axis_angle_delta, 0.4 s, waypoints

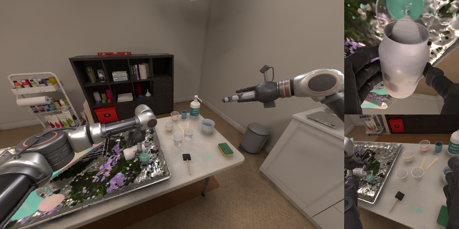R 544 -375 449, 72 51 -47, 49 -85 -16, 126, tips 0 -75 145, 23 74 147, 0 74 147, -23 74 147. L 609 107 139, -15 35 -92, -92 -39 0, 54, tips 0 37 145, 23 -33 146, 0 -35 147, -23 -34 147. Base. Camera 138 -17 654, 83 -16 -53, -19 -98 0

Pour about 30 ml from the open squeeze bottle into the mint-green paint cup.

right position: 0.0 0.0 0.0
left position: -0.1 0.3 -0.3; rotation: -0.92 -0.40 0.00 5.9; gripper: 3.9; thumb: 0.0 -2.3 -0.6; index: 0.0 1.2 -0.2; middle: 0.0 1.3 -0.2; ring: 0.0 1.3 -0.2
base: 0.0 0.0 0.0
